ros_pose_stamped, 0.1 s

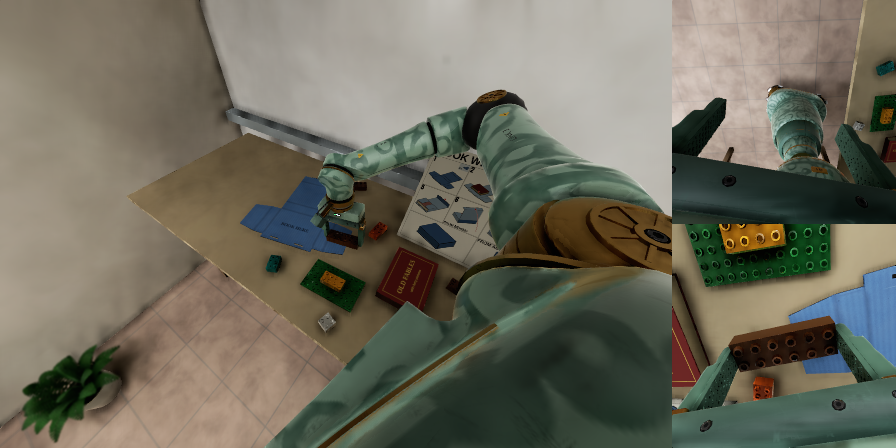R 415 -329 87, -10 -2 -100, 91 41 -10, 94. L 469 203 439, 0 -1 -100, 0 -100 1, 110. Base. Head -41 49. Camera 132 -52 592, 50 -44 -75, -66 -75 0
right_pose: {position: {x: 0.4154, y: -0.3289, z: 0.0874}, orientation: {x: -0.541, y: -0.840, z: 0.033, w: 0.037}}
right_gripper: {position: 0.0943}
left_pose: {position: {x: 0.4692, y: 0.2034, z: 0.4391}, orientation: {x: 1.000, y: 0.000, z: 0.000, w: 0.003}}
left_gripper: {position: 0.1100}
base: {forward: 0.0000, left: 0.0000, turn_left: 0.000}
head: {pan: -0.720, tilt: 0.849}

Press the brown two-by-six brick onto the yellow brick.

right_pose: {position: {x: 0.3841, y: -0.2776, z: 0.0880}, orientation: {x: -0.561, y: -0.827, z: 0.017, w: 0.021}}
right_gripper: {position: 0.0844}
left_pose: {position: {x: 0.4692, y: 0.2035, z: 0.4391}, orientation: {x: 1.000, y: 0.000, z: 0.000, w: 0.003}}
base: {forward: 0.0001, left: 0.0000, turn_left: 0.000}
